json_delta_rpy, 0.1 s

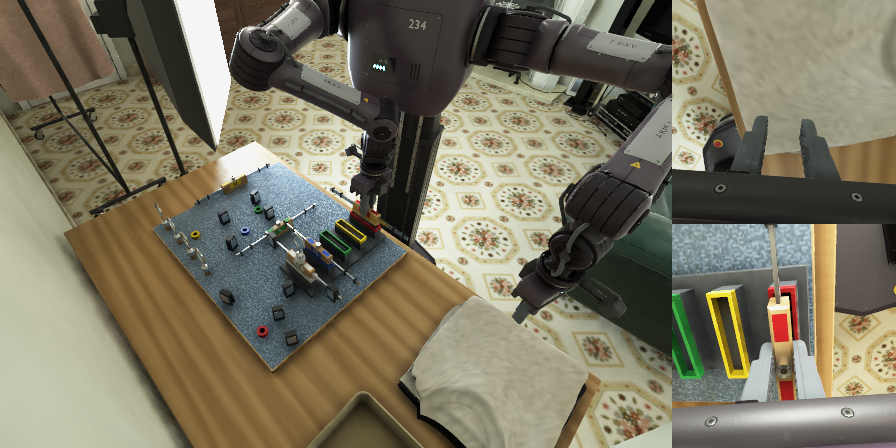R 252 8 853, 10 -1 -99, -95 28 -10, 15. L 427 431 926, 0 0 -100, 85 -53 0, 28. Base. Camera 913 281 1542, -60 -34 -73, -49 87 0

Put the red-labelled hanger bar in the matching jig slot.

{"right": {"position": {"x": 0.4, "y": -0.2, "z": -2.6}, "grip": 0.00}}
